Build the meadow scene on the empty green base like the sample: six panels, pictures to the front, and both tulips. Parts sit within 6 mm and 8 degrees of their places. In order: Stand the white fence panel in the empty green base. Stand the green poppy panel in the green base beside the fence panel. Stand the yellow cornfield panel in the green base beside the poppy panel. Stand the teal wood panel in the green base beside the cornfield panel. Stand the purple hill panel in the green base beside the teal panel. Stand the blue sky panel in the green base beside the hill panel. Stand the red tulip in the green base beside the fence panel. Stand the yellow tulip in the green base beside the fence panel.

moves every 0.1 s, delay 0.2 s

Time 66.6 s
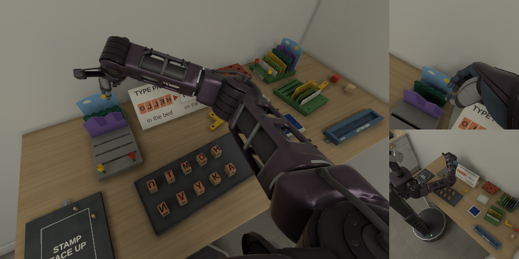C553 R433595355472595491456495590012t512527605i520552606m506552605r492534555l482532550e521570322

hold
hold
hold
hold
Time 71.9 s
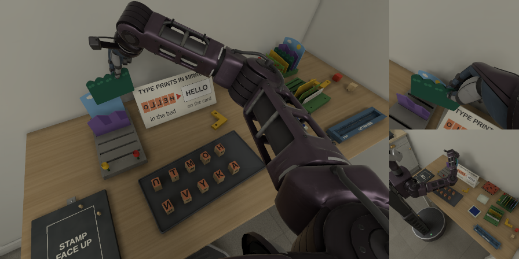C553 R445580361469594489453495588000t512533604i520544606m505545605r492535547l482534543e529562325

R559502498498497502500
R558508499498496502500
R558513499498496502500
R557517499498497502500
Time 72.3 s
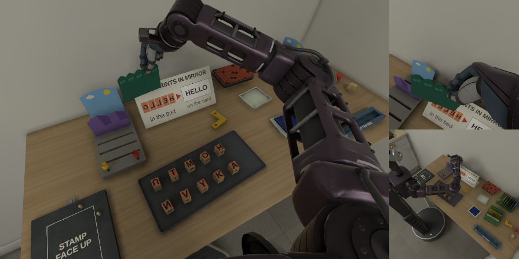C553 R467578360466593486450495586000t512533604i520544606m505545605r491536547l482535543e551559323

R556520498498497502500
R553523498
R551526499499498501500
R545528499499498501500
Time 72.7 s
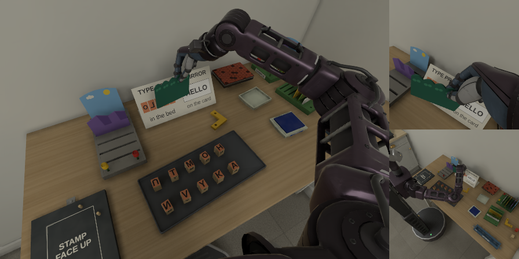C553 R490585360464592482446495584000t512533604i520544606m505545605r491536547l482535543e571563315

R538527499
R527524499
R517520499
R508514499
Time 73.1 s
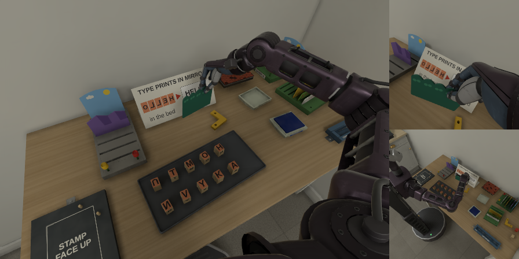C553 R507596360463591481444495583000t512533604i520544606m505545605r491536547l482535543e584565305

R503507499
R500502499
hold
hold
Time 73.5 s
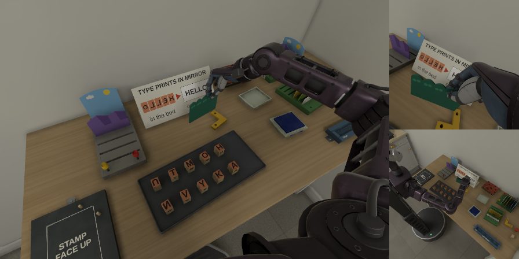C553 R511601360464591481444495583000t512533604i520544606m505545605r491536547l482535543e587566302

B500498500
B501493500
B502486500
B502479500
B503472500
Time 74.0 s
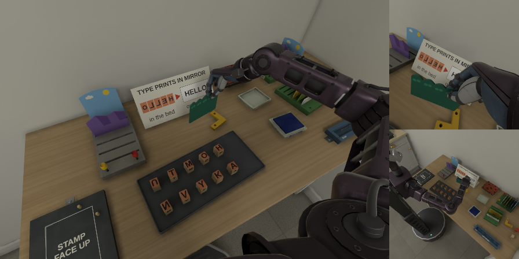C553 R511601361464591481444495583000t512533604i520544606m505545605r491536547l482535543e587566303

B504466501
B504460501
B505455500
B505450500
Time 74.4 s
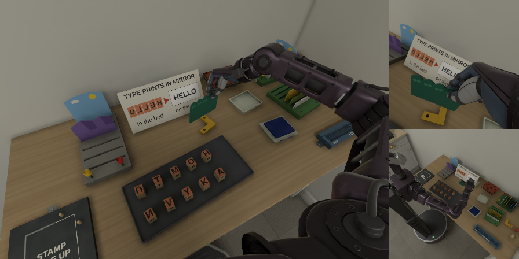C553 R511601361464591481444495583000t512533604i520544606m505545605r491536547l482535543e586566302

B506446500
B506443501
B507440501
B507439501
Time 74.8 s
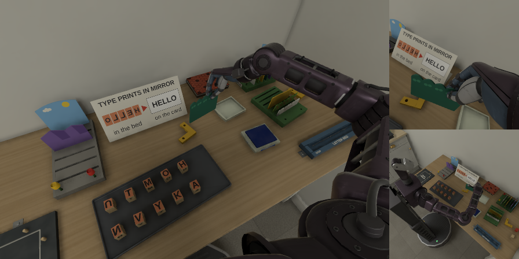C553 R511601360464591481444495583000t512533604i520544606m505545605r491536547l482535543e585566301

B506439500
B506439500
B507440501
B507442501
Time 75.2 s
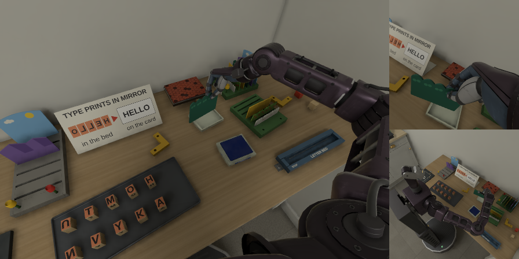C553 R511601360464591481444496583000t512533604i520544606m505545605r491536547l482535543e584566301

B506445501
B505448500
B505453500
B505458500
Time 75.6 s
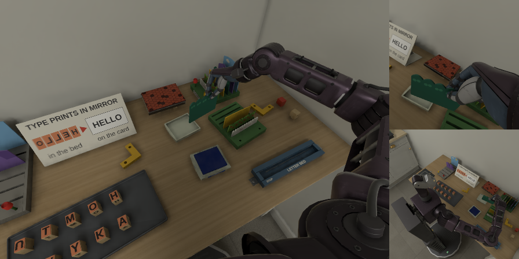C553 R510601360464591481444496583000t512533604i520544606m505545605r491536547l482535543e584566301

B504463501
B503470501
B503476500
B502483500
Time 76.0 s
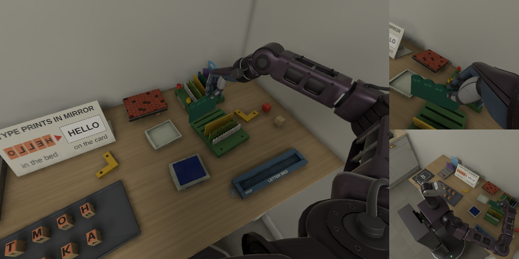C553 R510601360464591481444496583000t512533604i520544606m505545605r491536547l482535543e585566301

B501490500
hold
hold
hold
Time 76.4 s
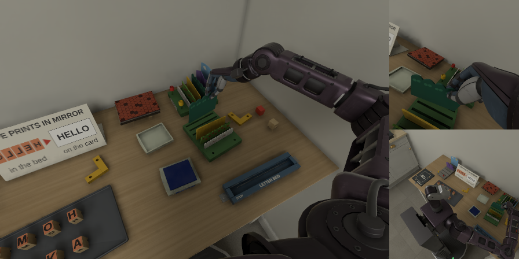C553 R510601360464591481444496583000t512533604i520544606m505545605r491536547l482535543e586566302

hold
hold
R504500499500502501500
R507501499500504501500
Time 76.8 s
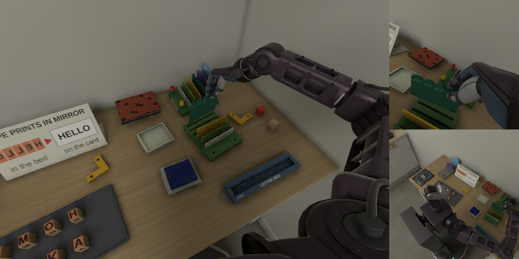C553 R511601360464591481444495583000t512533604i520544606m505545605r491536547l482535543e587566303

R507505499500506501500
R506509499500507502500t503513495i498492497r500501500
R503512499500507502500
R501512498500505501500
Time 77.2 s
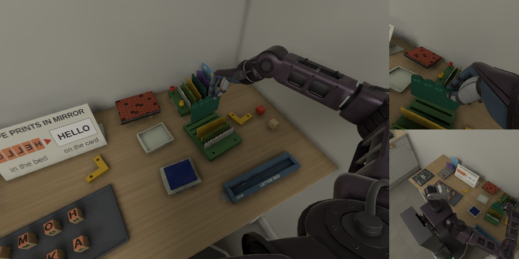C553 R513602361461591483449495586000t512533604i520543606m505545605r491536547l482535543e589566301

R499507498500503501500
hold
hold
R502505495
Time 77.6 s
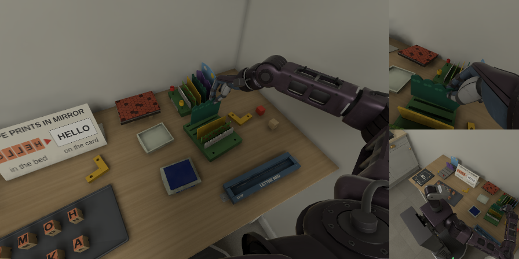C553 R514606360459590485455494589000t512533604i521543606m505545605r491536547l482535543e590566299

R505510490500501499500
R506512489
R504510492
R501508495
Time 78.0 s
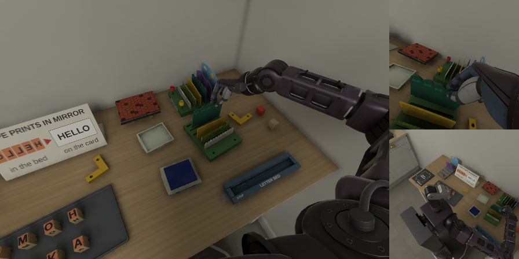C553 R515609358459590485456494589000t512533604i521543606m505545605r491536547l482535543e591566298

R500506498
R499506499
R499507499
hold
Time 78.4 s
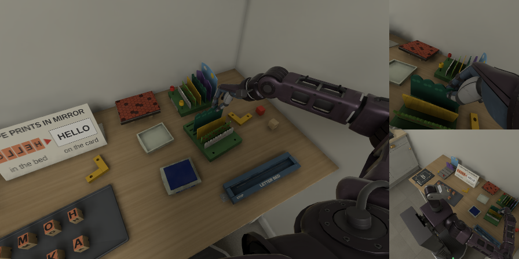C553 R516612357459590486456494590000t512533604i521543606m505545605r491536547l482535543e593566296

hold
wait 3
R500502500500501499500
R500504500501502498500
R498505498503502495500
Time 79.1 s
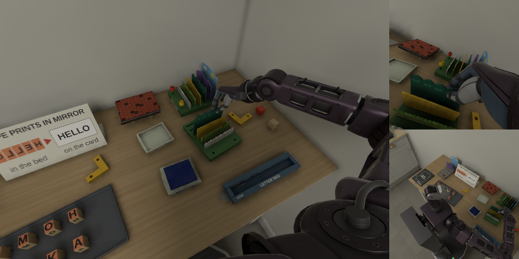C553 R516614357459590485456494590000t512533604i521543606m505545605r491536547l482535543e592567296

R495503496505501493500
R494503496505500492500
R495503497504500494500
R496503498
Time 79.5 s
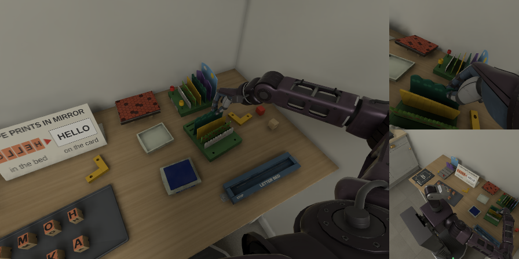C553 R516615356464593489457494590000t512533604i521543606m505545605r491536547l482535543e592567297

R498503498t502510497i498494498m500495498
R499502499501500499500t501503499i499498499m500498499
R499500499t500499500i500501500m500501500
Rt500497500i500503500m500503500
